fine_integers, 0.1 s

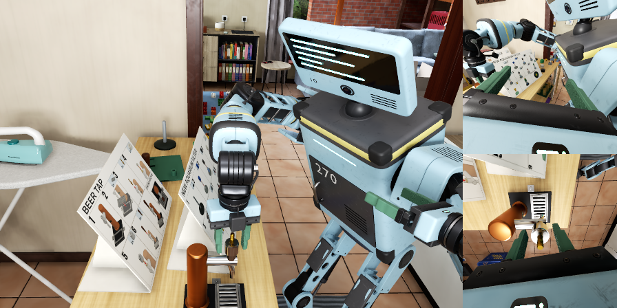R 520 89 203, 0 1 -100, -97 24 0, 50. L 258 268 376, 3 -100 -7, -98 -1 -21, 110. Base. Camera 843 631 783, -44 -76 -48, -88 48 4
52008,8931,20285,-19369,24719,94,4995,25794,26813,37589,11716,-14085,13430,11000,0,0,0

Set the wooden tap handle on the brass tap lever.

52010,8931,21385,-19374,24733,115,4995,25796,26816,37588,11714,-14080,13430,11000,-10,-16,0
